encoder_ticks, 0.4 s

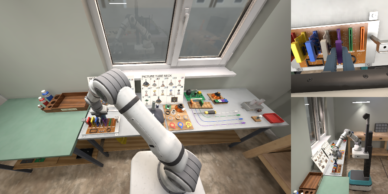R joints -51 46 91 0 43 50, 440 459 95, 1 0 -100, 2 -100 0, 11. Torso joints 479. Base. Camera 4 146 771, 69 -4 -72, -5 -100 0
1473,2570,3080,2043,2541,2616,11,479,0,0,2048

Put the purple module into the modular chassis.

1473,2582,3078,2043,2530,2616,0,479,0,0,2048
